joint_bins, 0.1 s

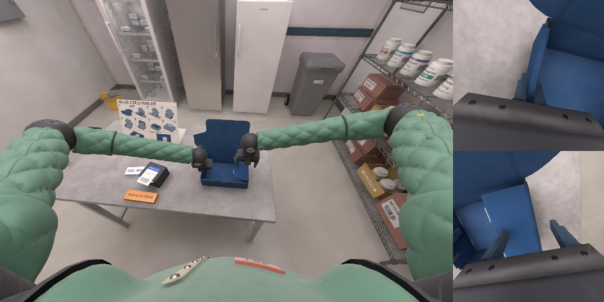R joints 81 40 -112 117 61 -69 91, 638 -111 124, 14 -2 -99, -10 -99 0, 85. L joints 74 40 -114 111 43 -60 84, 673 132 36, 31 -3 -95, -9 -100 0, 8. Torso joints 857. Base. Head 0 49. Camera 143 0 813, 65 0 -76, 0 -100 0

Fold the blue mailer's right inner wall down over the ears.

124 126 126 127 113 128 135 185 128 128 128 128 128 128 128 0 128 128 128 128 128 128
